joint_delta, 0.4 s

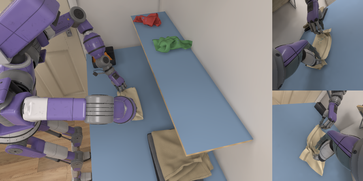R joints 120 19 -148 88 35 12 38, 487 -29 803, 17 5 -98, 0 100 5, 24, tips 15 27 124, 21 66 126, 4 66 125, -13 66 122. L joints 117 47 -142 108 7 -15 75, 456 155 803, 9 3 -100, -61 79 -3, 0, tips 17 -42 124, 22 -55 122, 4 -55 125, -13 -60 122. Torso joints 452. Base. Camera 416 -625 1700, 13 64 -76, 97 -23 -3

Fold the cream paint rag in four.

R512511507513441496567499t500501500i500499500m500500500r500500500 L511502495507504502500500t504480492i498513494m500500500r500500500 B500500500
